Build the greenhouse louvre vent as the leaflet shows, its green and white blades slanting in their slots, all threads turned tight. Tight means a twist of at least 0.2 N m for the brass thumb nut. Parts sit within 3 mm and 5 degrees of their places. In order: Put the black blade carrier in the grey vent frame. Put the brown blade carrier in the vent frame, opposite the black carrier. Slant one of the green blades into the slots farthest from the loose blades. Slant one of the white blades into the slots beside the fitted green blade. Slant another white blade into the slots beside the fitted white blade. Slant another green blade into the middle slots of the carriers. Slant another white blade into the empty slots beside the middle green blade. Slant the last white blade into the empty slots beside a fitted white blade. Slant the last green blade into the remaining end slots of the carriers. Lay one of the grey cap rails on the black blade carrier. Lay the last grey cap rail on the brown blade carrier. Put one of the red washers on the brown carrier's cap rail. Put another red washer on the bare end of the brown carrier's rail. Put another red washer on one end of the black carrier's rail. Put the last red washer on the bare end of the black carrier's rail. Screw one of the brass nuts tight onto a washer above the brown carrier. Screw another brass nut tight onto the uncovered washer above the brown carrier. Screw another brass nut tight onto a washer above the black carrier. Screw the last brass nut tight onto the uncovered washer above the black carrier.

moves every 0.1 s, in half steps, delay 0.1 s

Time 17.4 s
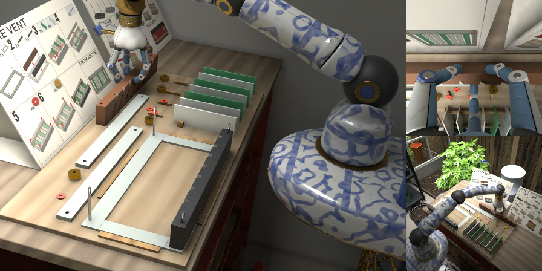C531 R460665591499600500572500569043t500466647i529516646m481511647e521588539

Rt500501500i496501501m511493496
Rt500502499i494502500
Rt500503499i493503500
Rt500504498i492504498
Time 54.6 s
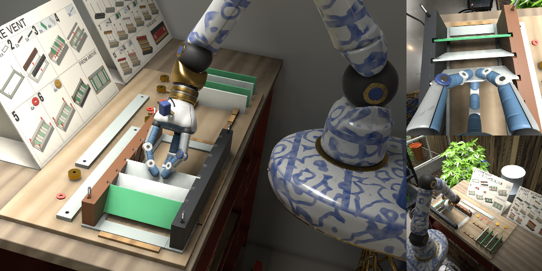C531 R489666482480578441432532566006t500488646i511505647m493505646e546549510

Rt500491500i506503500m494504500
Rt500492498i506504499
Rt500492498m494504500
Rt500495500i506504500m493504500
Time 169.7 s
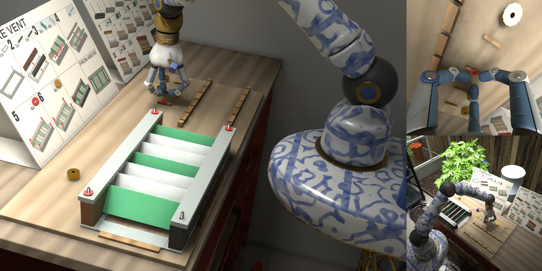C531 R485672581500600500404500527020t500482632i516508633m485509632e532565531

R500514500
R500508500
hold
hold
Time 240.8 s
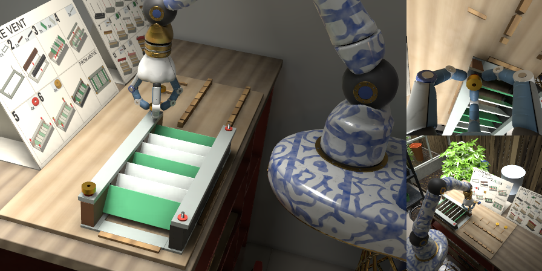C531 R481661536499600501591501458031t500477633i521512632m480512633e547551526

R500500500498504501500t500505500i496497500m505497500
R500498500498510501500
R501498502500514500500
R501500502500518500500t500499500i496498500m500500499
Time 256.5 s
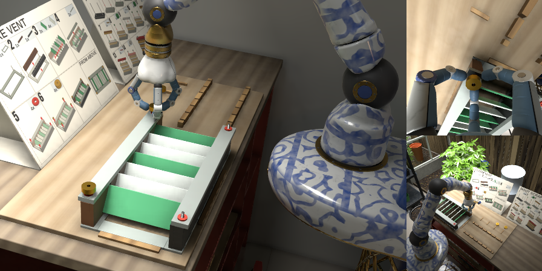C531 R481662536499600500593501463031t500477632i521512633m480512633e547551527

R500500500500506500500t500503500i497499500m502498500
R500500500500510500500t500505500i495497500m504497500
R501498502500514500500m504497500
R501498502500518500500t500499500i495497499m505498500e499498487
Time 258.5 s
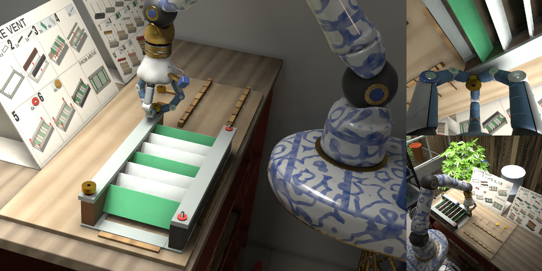C531 R481662537499600500401499486020t500481632i515508632m485510632e542552509

R502498499500612500500
R502498499500614500500
R502500499500612500500
R501498497500614500500
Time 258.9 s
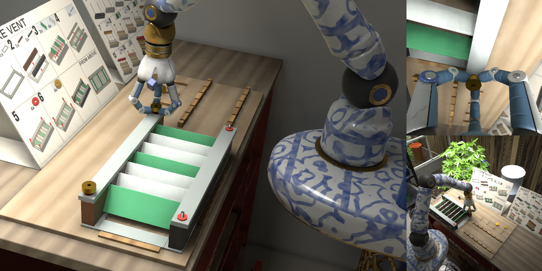C531 R481662537499600500423499564020t500481632i515508632m485510632e540553503

R501498497500612500500e488514464
R500500496500612500500
R500498496500612500500
R498498496500612500500
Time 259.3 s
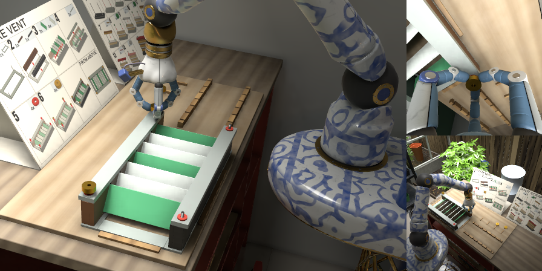C531 R481662537499600500495500600020t500481632i515508632m485510632e538556496

R498500496500614500500m510490491
R498498496500612500500
R499498498499614498500e485526463
R499498498499612498500
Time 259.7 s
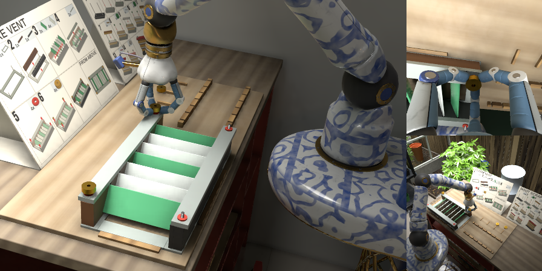C531 R481662537499600500569501572020t500481632i515508632m485510632e535560489

R499500498500614500500
R500500500500610500500
R500498500500592500500
R498498501500566500500e490522478
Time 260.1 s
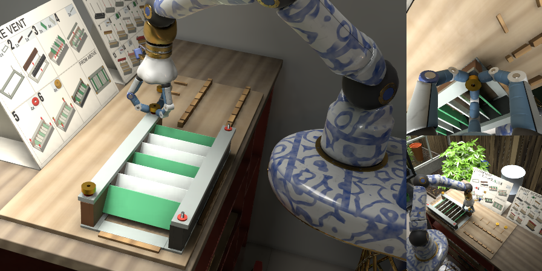C531 R481662537499600500600501499020t500481632i515508632m485509632e533565483

R498498501500536500500
hold
hold
R500498500499492498500t500507496i491495494m508493494
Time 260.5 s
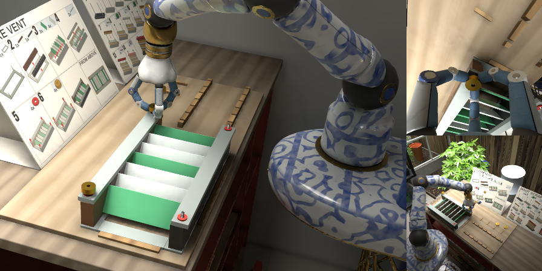C531 R481662537498600500595502468020t500481632i514508632m485510632e531568479

R499498498501486497500t500502498i497498498m503497498
R499498498500476500500t500499500i501500500m500501500
R499498498500468500500t500499500i501500500m500501500
R500500500500458500500t500498500i501500500m499501500
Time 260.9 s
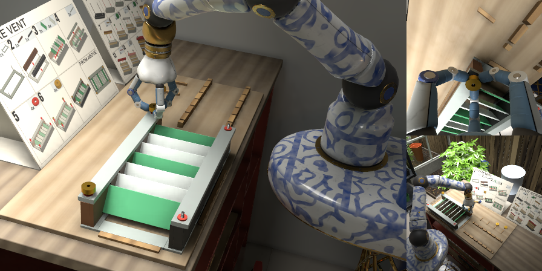C531 R481662536499600501597501477022t500480632i516509632m484510632e532567480

R500500500500446500500t500498500i501500500m498501500
R502500499500422500500t500497499i502500499m497501499
R502500499500396500500t500498500i502500499
R502500499500384500500m499501500
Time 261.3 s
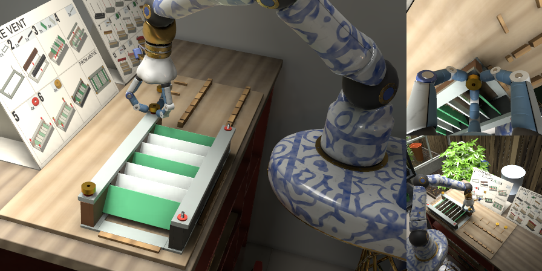C531 R481662536499600500598501518026t500477632i517510633m482511632e533564484

R502498499500382500500e513478532
R500498500500382500500t500501500
R500500500500380500500
R502500499498380501500i499499500
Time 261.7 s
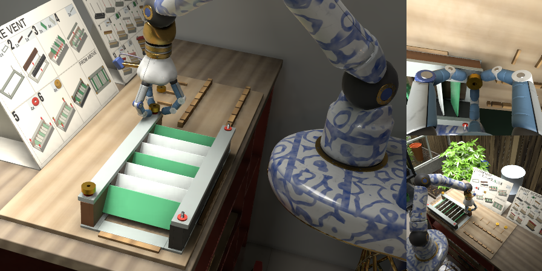C531 R481662536500600500552500586029t500476632i519511632m481512632e536559490

R502498499498380501500
R502498499500382500500
R502500499500380500500e508488527
R500500500500380500500
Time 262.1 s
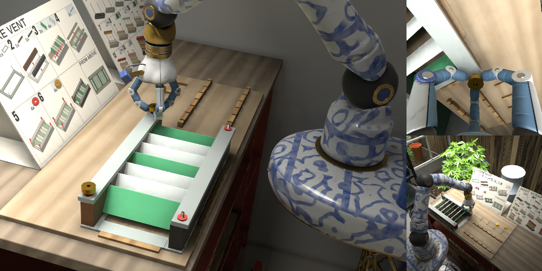C531 R481662536500600500468500595029t500477632i519511633m481512632e539555498

R500500500500380500500i498497499
R502498499500382500500
R501498502500380500500i498498499
R501500502499382498500
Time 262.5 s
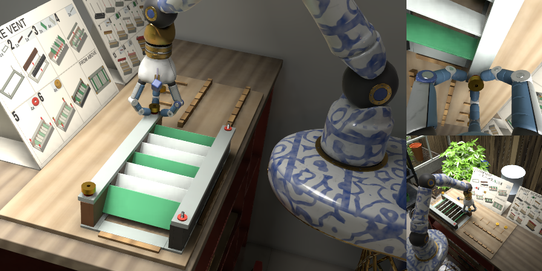C531 R481662536499600501407499536028t500477632i519510632m481512632e541552505

R501500502499382498500
R500498500498380501500i499499499
R500498500498380501500e509496524
R500500500500380500500
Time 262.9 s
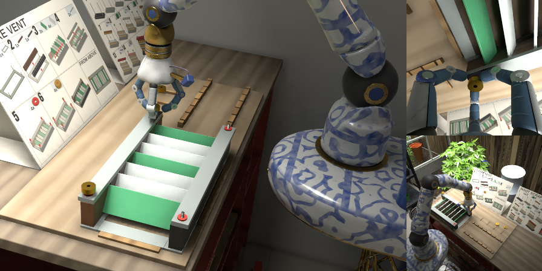C531 R481662537500600501412500452028t500477632i518510632m480512632e543551512

R500500500500382500500i500500499m501500499
R498498501500382500500i501501500
R500498500500380500500
R499500498500380500500i501501501
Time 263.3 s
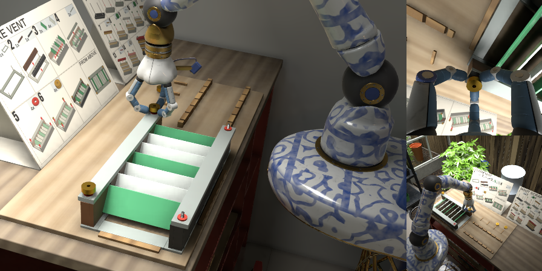C531 R481662537500600501479501402028t500477632i518509631m480512632e544551517

R500500500498382501500i502502501
R500500500498380501500m499500501
R500500500500384500500t500499501e506502522
R499500498500408500500
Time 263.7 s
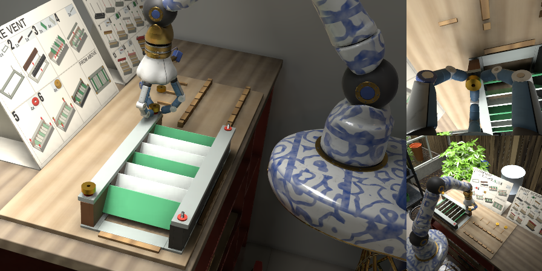C531 R481662537499600500562501422029t500477632i519511632m481512632e546551524

R499500498500434500500
R501498502500464500500
R500498500500486500500
hold
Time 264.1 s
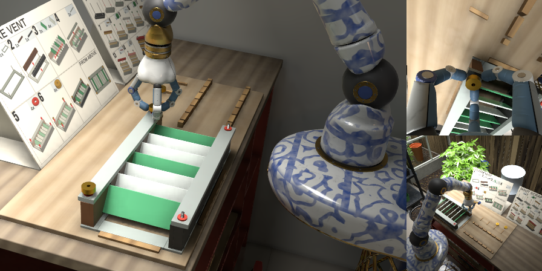C531 R481662537500600501593501462030t500476633i520512632m480512633e546551526

R500500500
R501500502500502500500t500503500i498499500m502498500
R501500502500506500500t500506500i496498500m504497500
R500500500498510501500
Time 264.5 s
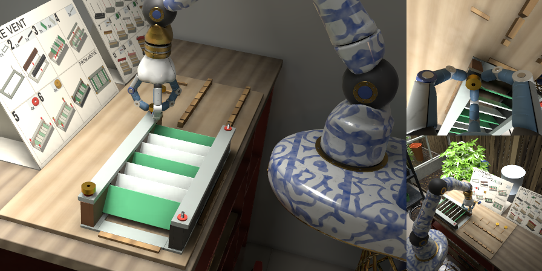C531 R481662537499600501593501462028t500478633i519511632m481511633e546551526

R500500500498514501500t500499500i496498500m504498500
R503500501500518500500i496498500m499500500
R503500501500528500500t500502498i497498498m503498498
R501500502500540500500t500509495i492496494m509494493
